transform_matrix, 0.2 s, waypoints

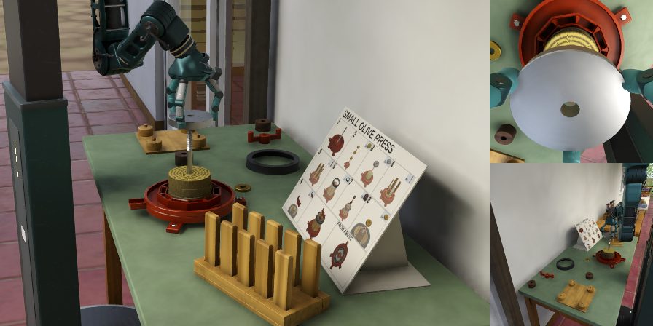R 188 -257 242, 0 0 -100, -98 22 0, 93, tips 0 -58 152, 47 27 152, -46 27 152. Base. Camera -460 -1731 723, 45 82 -35, 88 -47 3
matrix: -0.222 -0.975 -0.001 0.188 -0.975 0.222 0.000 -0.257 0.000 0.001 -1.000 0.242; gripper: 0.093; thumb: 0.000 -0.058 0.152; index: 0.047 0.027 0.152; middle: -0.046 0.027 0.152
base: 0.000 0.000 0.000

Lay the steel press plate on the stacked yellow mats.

matrix: -0.222 -0.975 -0.001 0.188 -0.975 0.222 -0.002 -0.256 0.003 0.000 -1.000 0.243; gripper: 0.079; thumb: 0.000 -0.022 0.146; index: 0.001 0.003 0.135; middle: 0.000 0.005 0.135
